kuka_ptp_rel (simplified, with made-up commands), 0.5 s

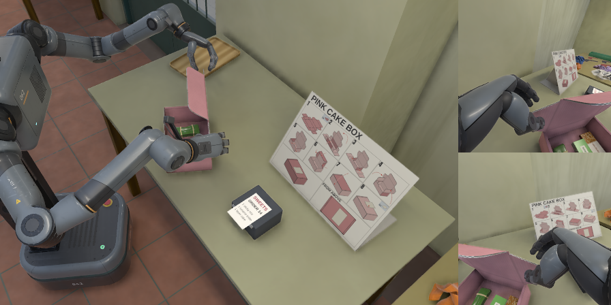R joints 37 63 -26 105 80 -50 52, 656 -178 220, 2 71 -71, 100 0 2, 34, tips 17 21 123, 26 72 125, 6 72 125, -15 72 121. L joints 32 39 -6 104 63 -70 45, 656 170 220, 2 -70 -71, -100 0 -2, 33, tips 17 -22 123, 26 -72 125, 6 -72 124, -15 -72 121. Torso joints 580. Base. Camera 637 -958 1107, 6 63 -77, 99 -10 0

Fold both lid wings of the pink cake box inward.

R: PTP_REL {A1 -0.14, A2 -1.81, A3 -2.05, A4 0.39, A5 -3.45, A6 1.37, A7 1.91}
R: GRIP(34.5)
L: PTP_REL {A1 -0.83, A2 -1.41, A3 -1.98, A4 0.34, A5 -2.29, A6 1.71, A7 0.71}
